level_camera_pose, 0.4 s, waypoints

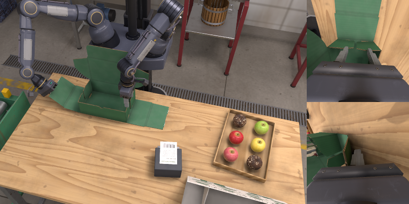R -467 1231 1031, 67 72 -18, -70 70 18, 0. L -100 1146 961, 0 100 -1, -25 -1 -97, 60. Base. Camera 1246, 2 77 64, 100 -2 0
R383808508567572482430570518000 L475787490500600499475499403060 B500500500

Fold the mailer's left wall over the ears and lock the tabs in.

R389802508567572482430569518000 L475789491500600500475500403062 B499500500
